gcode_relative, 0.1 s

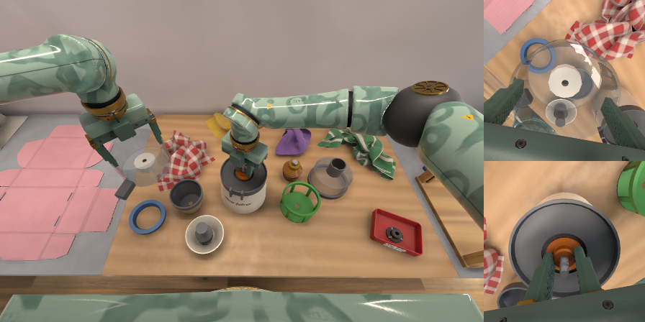R 452 -7 147, 0 0 -100, -53 -85 0, 26. L 426 246 273, 0 0 -100, 61 -79 0, 100. Base. Head 0 54. Camera 115 0 662, 58 0 -81, 0 -100 0

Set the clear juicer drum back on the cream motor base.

T1 G91 G1 X0.0 Y0.1 Z-0.6 A0.0 B0.0 C0.0 S0.2
T2 G91 G1 X0.0 Y0.0 Z0.0 A0.0 B0.0 C0.0 S104.8
